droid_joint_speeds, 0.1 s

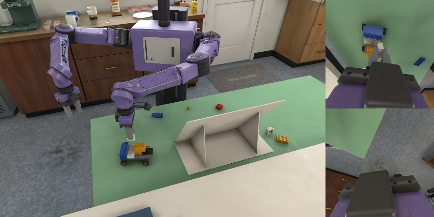R joints 119 62 56 98 -49 -96 -8, 514 -341 153, 0 0 -100, 93 -37 0, 41. L joints 94 -1 80 55 -50 -101 8, 573 -45 127, 0 0 -100, -98 -20 0, 15. Torso joints 654. Base. Camera 1196 266 787, -76 -20 -62, -22 97 -3

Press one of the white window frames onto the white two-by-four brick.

[0.00, -0.01, 0.00, -0.01, 0.00, 0.00, 0.00, 0.57, -0.10, -0.02, -0.05, -0.06, -0.09, 0.12, -0.10, 0.93, 0.000, 0.000, 0.000, 0.00]
